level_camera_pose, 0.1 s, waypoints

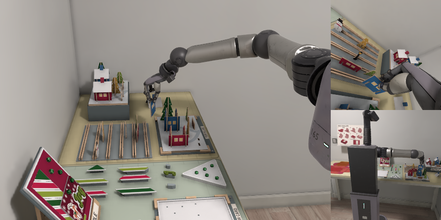R -44 493 1126, -2 100 1, -94 -2 35, 0, tips 12 33 105, 21 43 106, 5 45 106, -9 36 48. Base. Camera 614, 1 43 90, 100 -1 0
R489623532498600501406498535000t500500500i500500500m500500500r500500500 B500500500

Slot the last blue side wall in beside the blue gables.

R492620532498600501413498550000t501515494i498493497m500493496 B501500500
